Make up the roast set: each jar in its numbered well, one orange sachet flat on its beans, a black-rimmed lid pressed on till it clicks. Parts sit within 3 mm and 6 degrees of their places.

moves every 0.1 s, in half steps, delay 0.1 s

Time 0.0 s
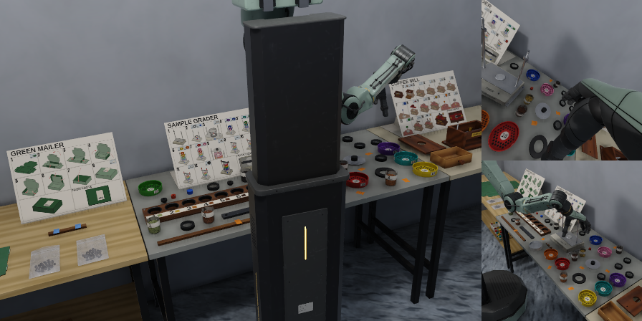C524 R626643703500600500475500597115t519487648i527625649m505626650r484626645e574614625

hold
E507490
E524468
E541445
E547438
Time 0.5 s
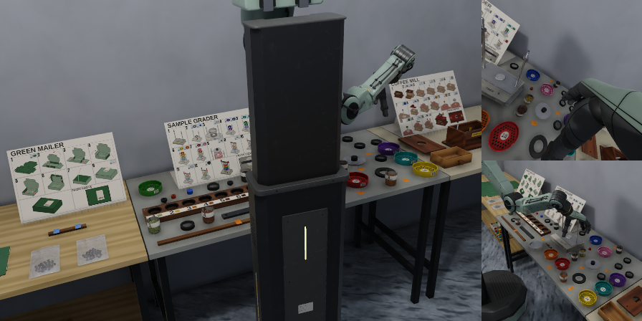C524 R626643703500600500475500597115t519487648i527625649m505626650r484626645e574614625

E536452
hold
hold
hold
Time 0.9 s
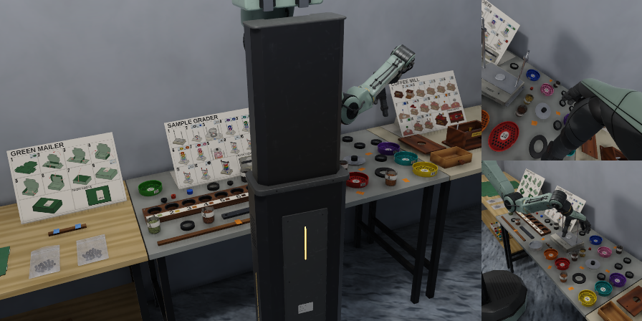C524 R626643703500600500475500597115t519487648i527625649m505626650r484626645e574614625

hold
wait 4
Ri501500500m501500500r500482501
Ri503500500m502500500r500449490
Rm502500500r502428457
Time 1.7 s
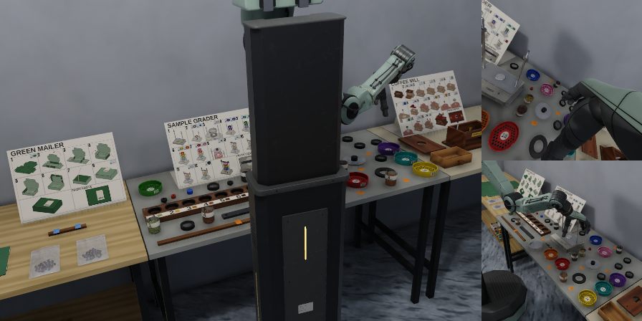C524 R626643703500600500475500597115t519487648i528625649m506626650r484613646e574614625

Rm502500500r503447438
Rr502479450
hold
Rr500500493
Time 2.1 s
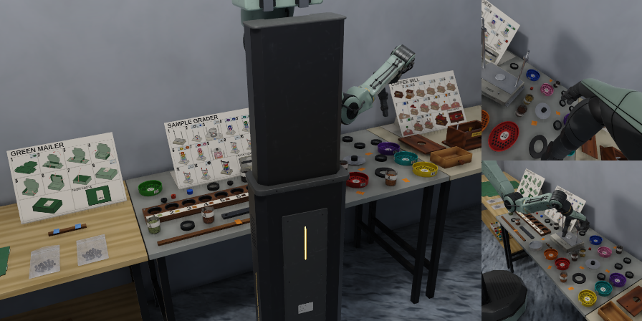C524 R626643703500600500475500597115t519487647i530625649m508626650r486549583e574614625

Rt500501500i500496501m500499500
R503516494500506500500t500504501i500493501m500496500
R510536489500514500500t500507501i500491500m500492500
R515556482500520500500t500509501i501490500m500490500
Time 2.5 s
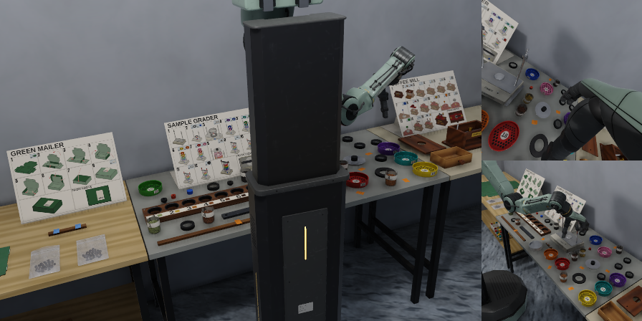C524 R627646702500600500478500598112t520490648i530619650m508623650r486548580e574615625

R520572477500526500500t500510500i501490500m500489500
R522582475500530500500t500511500i500490500m500489500
R522586473500530498500t500511500i500496500m500490500
R525588472500532498500t500505500i500496500m500495500
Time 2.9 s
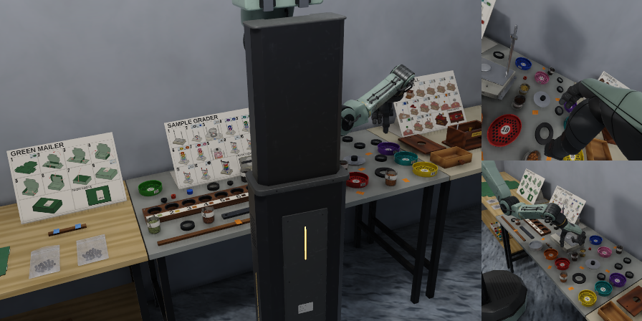C524 R632665696499600500501500600082t520505649i531605650m508607650r486548580e568623617

R525588472500534498500t500504500i500497500m500496500
R525586472500532498500t500505500m500497500
R524586473500532498500t500499500i500499500m500499500
R522578475500530498500t500501500i500499500m500499500
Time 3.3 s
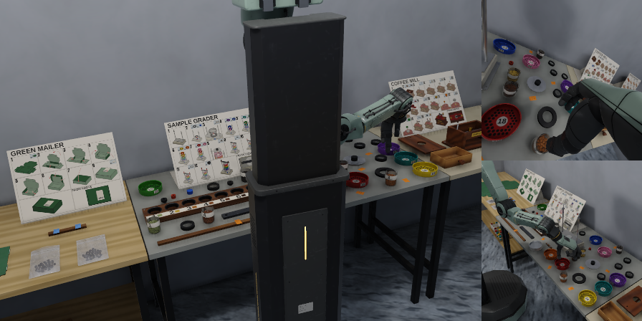C524 R637682691499600500523501597074t520510649i531603650m508603650r486548580e565627613

R518568478500526498500
R515550484500518498500t500501500
R510534489500512498500
R507518493500508498500i500501500
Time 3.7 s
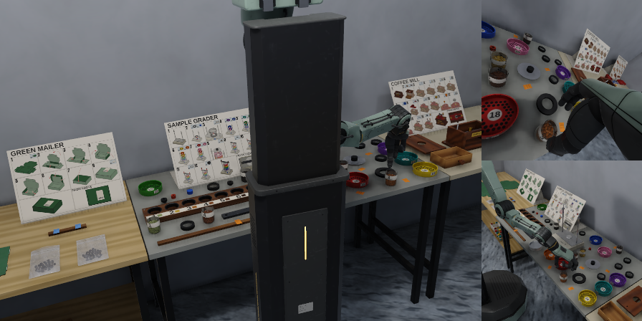C524 R641695687499600500539500592074t520509649i531602650m508603650r486548580e562630610

hold
hold
hold
R498520500t500502500i500497500m500497500
R498542500t500505500i500495500m500495500
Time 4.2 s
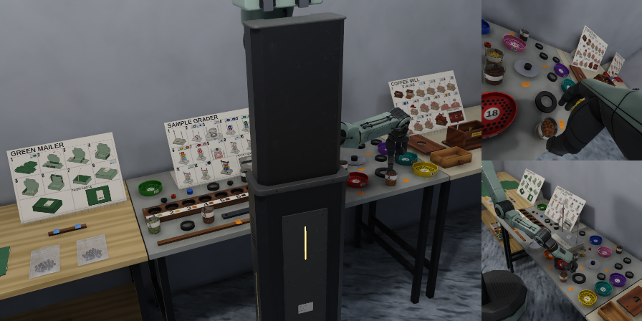C524 R642697686500600500541500591074t520509649i531603650m508603650r486548580e562630610

R498550500i500495500m500495500
R500546500t500504500i500495500m500495500
R500536500t500504500i500495500m500495500
R500524500t500504500i500495500m500495500
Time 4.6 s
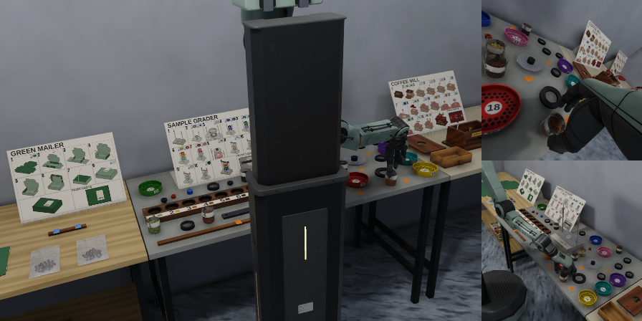C524 R641707686499600500541501591064t520514649i531597650m508597650r486548580e563629611

R500518500t500504500i500495500m500495500
R500512500t500504500i500495500m500495500
Rt500504500i500495500m500495500
Rt500504500i500495500m500495500
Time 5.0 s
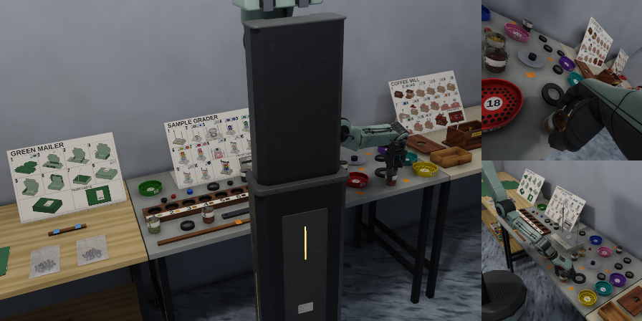C524 R642711686500600500541500591052t520519649i531591650m508590650r486548580e565628612

Rt500504500i500495500m500495500
Rt499505500i500495500m500495500
Rt499500500i500495500m500498500
Rt500503499i500498499
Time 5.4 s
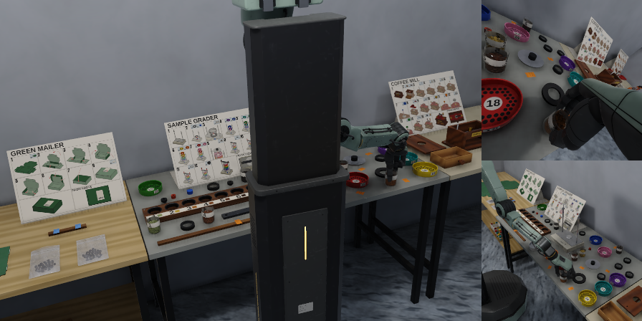C524 R642711686500600500541500591043t520522649i531585650m508585650r486548580e565628612

R498498500t501510498i499497499m500496498r500500498
R492480499t502516498i499495499m500494498r500500496
R484460499t501516498i499493499m500493498
R465450501502498498500t501516497i499492498m500492497r500500496
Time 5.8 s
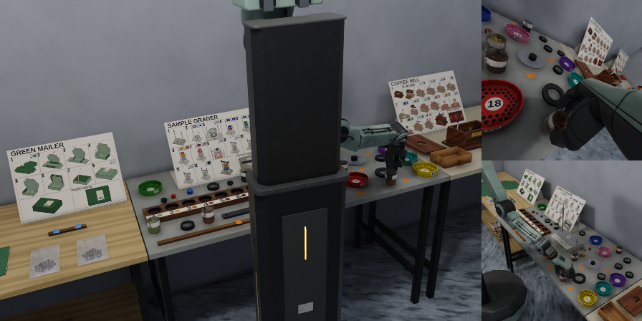C524 R641709686500600500541500591041t520524648i531584650m508584650r486548578e563629611

R447448502502496500500i499491498m500491497r500500497
R433448504500496500500r500501497
R424444504500496500500m500492498r500501497
R417442503502494500500
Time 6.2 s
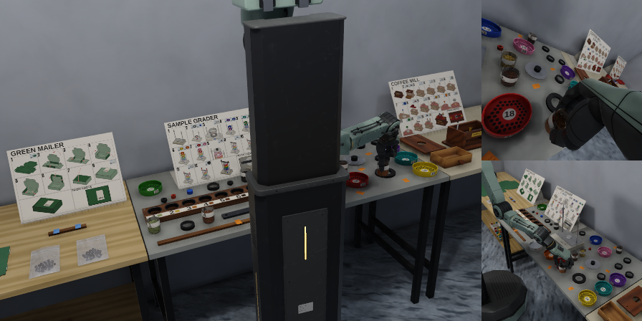C524 R630698686501600501540499592040t520524649i531583650m508584650r486549573e552636606

R414440505502492500500r500501497
R412440504
R412442504500494502500r500501497
R410442504502492502500
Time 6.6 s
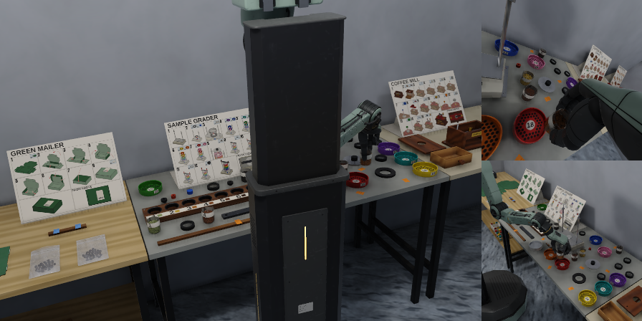C524 R612684687502600503536497593040t520524649i531583650m508584650r486550570e539642601

R410442504502494502500
R411444502502494502500
R409444502502494502500
R408444504500494500500
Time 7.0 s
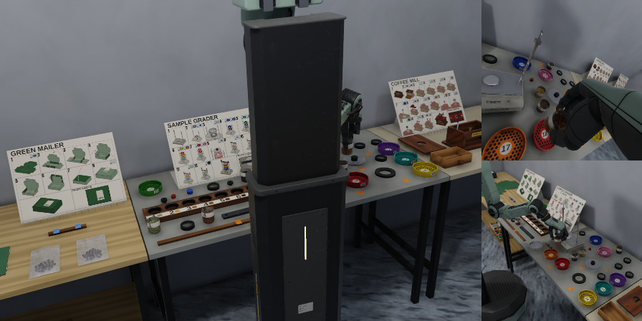C524 R592672688502600504532495595040t520524649i531583650m508584650r486551568e530645596

R408444504500494500500
R408444504502494502500
R408446504502494502500
R409446502502494502500
